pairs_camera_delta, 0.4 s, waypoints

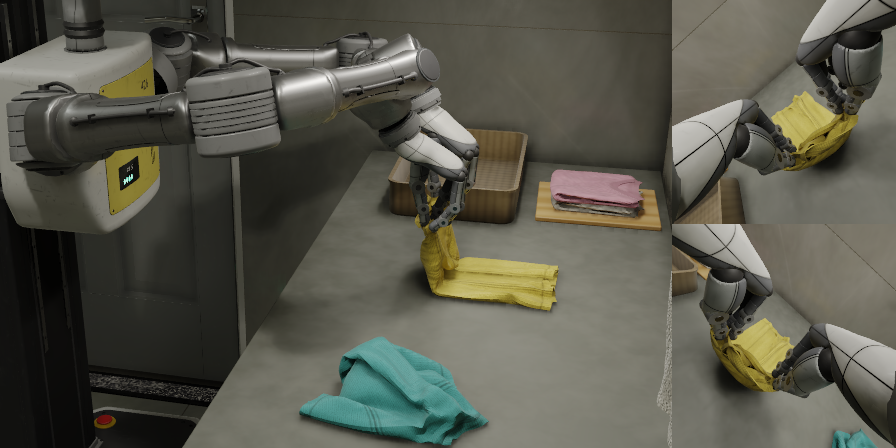R 151 -9 1568, -7 91 41, 100 8 -2, 0, tips 17 40 136, 26 54 136, 6 56 136, -11 51 131. L 179 -46 1674, -12 92 38, -93 -24 29, 0, tips 17 -39 136, 26 -53 135, 6 -56 136, -11 -52 131. Base. Camera 726, 0 -92 -38

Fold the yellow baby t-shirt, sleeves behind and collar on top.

R: position x=+32 y=-3 z=-7 rotation rx=-1.5 ry=+0.0 rz=+3.8 thumb thumb_x=+5 thumb_y=+38 thumb_z=-18 index index_x=-6 index_y=-20 index_z=-10 middle middle_x=-1 middle_y=-11 middle_z=-6 ring ring_x=+0 ring_y=+0 ring_z=+0 | L: position x=+28 y=+0 z=-7 rotation rx=+2.8 ry=-0.9 rz=+0.0 thumb thumb_x=+5 thumb_y=-37 thumb_z=-17 index index_x=-6 index_y=+18 index_z=-9 middle middle_x=+0 middle_y=+11 middle_z=-5 ring ring_x=+0 ring_y=+0 ring_z=+0 | base forward=+0 left=+0 turn_left=+0.0
